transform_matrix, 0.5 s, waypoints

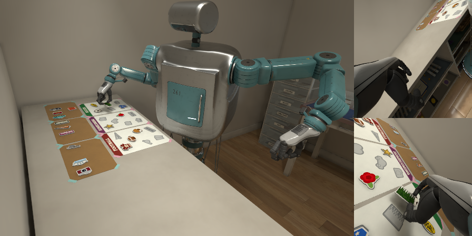R 140 -545 40, 0 0 -100, 100 -2 0, 15, tips 18 27 107, 17 68 108, 6 45 63. L 273 459 132, 0 0 -100, -77 64 0, 28, tips 16 -17 107, 16 -76 107, 6 -44 75. Base. Camera 983 429 535, -80 -44 -41, -51 86 7
right matrix: 0.025 1.000 0.001 0.140 1.000 -0.025 0.000 -0.545 0.000 0.001 -1.000 0.040; gripper: 0.015; thumb: 0.018 0.027 0.107; index: 0.017 0.068 0.108; middle: 0.006 0.045 0.063
left matrix: -0.643 -0.766 -0.001 0.273 -0.766 0.643 -0.003 0.459 0.003 -0.001 -1.000 0.132; gripper: 0.028; thumb: 0.016 -0.017 0.107; index: 0.016 -0.076 0.107; middle: 0.006 -0.044 0.075
base: 0.000 0.000 0.000

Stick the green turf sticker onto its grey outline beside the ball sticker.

right matrix: 0.165 0.986 -0.001 0.096 0.986 -0.165 -0.003 -0.560 -0.003 0.000 -1.000 0.032; gripper: 0.000; thumb: 0.018 0.039 0.102; index: 0.019 0.055 0.103; middle: 0.006 0.045 0.062
left matrix: -0.643 -0.766 -0.002 0.273 -0.766 0.643 -0.003 0.459 0.003 -0.001 -1.000 0.132; thumb: 0.017 -0.017 0.106; index: 0.016 -0.077 0.107
